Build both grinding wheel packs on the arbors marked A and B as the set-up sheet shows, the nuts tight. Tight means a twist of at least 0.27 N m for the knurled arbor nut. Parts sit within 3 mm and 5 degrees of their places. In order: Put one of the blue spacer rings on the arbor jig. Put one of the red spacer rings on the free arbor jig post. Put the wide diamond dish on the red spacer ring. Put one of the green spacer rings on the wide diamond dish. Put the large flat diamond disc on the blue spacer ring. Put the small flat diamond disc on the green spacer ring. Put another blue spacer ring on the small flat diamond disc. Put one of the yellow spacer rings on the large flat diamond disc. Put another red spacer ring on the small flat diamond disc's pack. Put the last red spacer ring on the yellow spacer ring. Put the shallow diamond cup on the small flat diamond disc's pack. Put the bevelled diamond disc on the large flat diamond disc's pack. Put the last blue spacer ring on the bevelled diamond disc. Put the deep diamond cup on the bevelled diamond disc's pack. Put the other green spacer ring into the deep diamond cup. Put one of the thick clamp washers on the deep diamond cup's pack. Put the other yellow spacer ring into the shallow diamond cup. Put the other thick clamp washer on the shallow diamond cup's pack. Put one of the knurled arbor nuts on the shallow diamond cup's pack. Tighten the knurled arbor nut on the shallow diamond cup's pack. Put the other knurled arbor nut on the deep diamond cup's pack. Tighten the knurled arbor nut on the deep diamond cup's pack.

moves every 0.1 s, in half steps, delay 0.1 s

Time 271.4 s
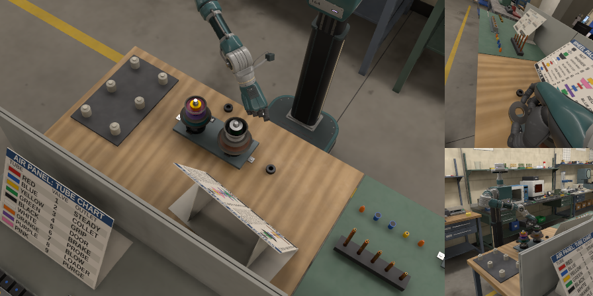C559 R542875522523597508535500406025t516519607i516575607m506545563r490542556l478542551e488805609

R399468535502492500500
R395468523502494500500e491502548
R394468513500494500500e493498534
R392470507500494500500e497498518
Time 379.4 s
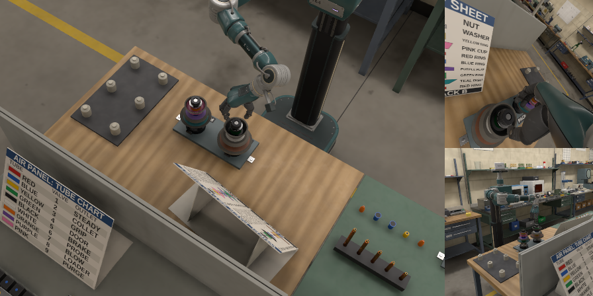C559 R521858503500600501400500498046t515516624i524578625m506577625r490540566l478539559e508803577

R511474520500488500500t500490500i500510500m500510500
R515466534500478500500t500485500i500515500m500515500
R519470547500470500500t500482500i500517500m500517500
R520470555500466500500t500482499i500517499m500518500
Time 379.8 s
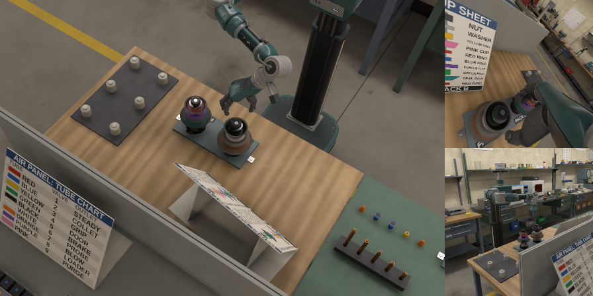C559 R523854508500600501401500487071t515504625i524590626m506590626r490540566l479539559e505801580

R522470557500464500500t500487499i500513499m500514500e468430551
R522470555500464500500t500493499e470426551
R522468557500464500500
R522468557502464500500
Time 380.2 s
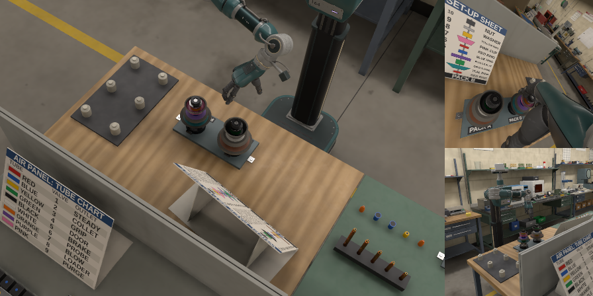C559 R527848519500600500407500463096t515488623i524605625m506606626r490540566l479539559e498791590

R520470555502464500500
R520470551502466500500
R521474547500468500500
R517486537500476500500
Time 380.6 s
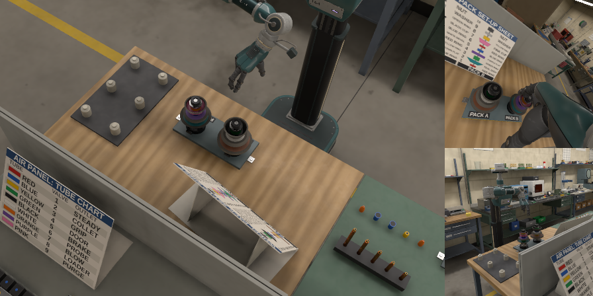C559 R530842530500600500419500442096t515488623i524604625m506606626r490540566l479539559e492788601

R511494524500484500500
R508498512
hold
R504500500
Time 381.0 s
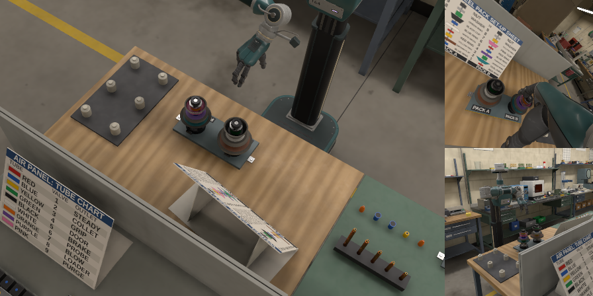C559 R532840534500600500425500434096t515488623i524604625m506606626r490540566l479539559e490788606

hold
hold
hold
hold
